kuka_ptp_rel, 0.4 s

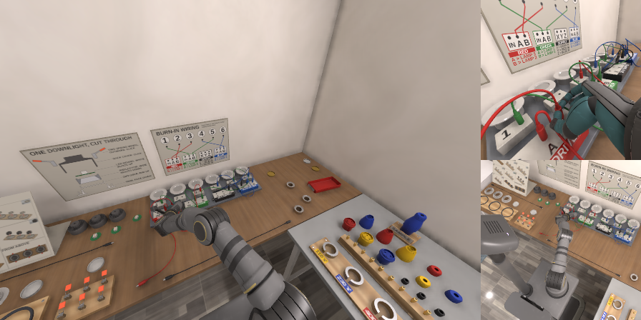R joints -15 73 24 63 63 -51 10, 696 218 60, 75 35 -56, 43 -91 0, 1, tips 15 29 91, 16 48 92, 6 38 52. Torso joints 567. Base. Camera 19 123 757, 75 -34 -57, -42 -91 0

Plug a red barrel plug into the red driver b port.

PTP_REL {A1 -0.64, A2 1.43, A3 -0.52, A4 -1.23, A5 -0.68, A6 -0.43, A7 0.38}
GRIP(0.0)
